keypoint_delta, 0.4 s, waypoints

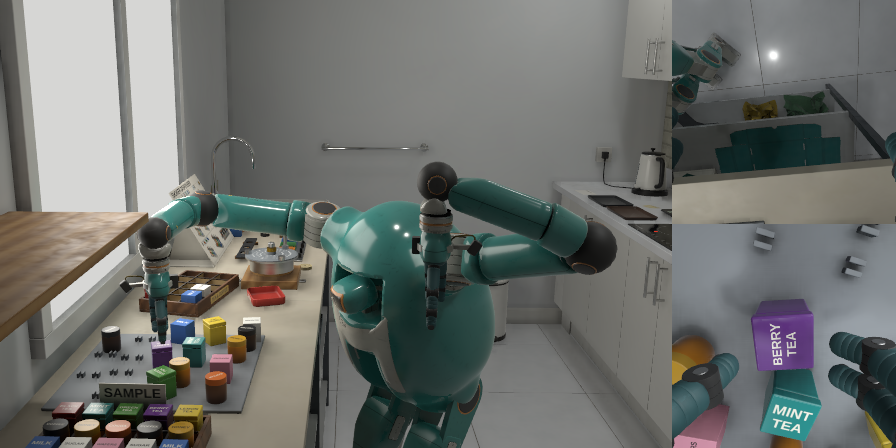R -404 620 1576, 2 100 1, -30 0 95, 57, tips 0 -38 145, 12 37 146, -12 37 147. L 182 450 1266, 0 100 0, -18 0 -98, 126, tips 0 75 145, 12 -74 147, -12 -74 147. Base. Camera 722, 0 23 97, 100 0 0

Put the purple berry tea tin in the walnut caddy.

R498541499501499496499499505t500500500i500501500m500501500 L500500500 B500500500
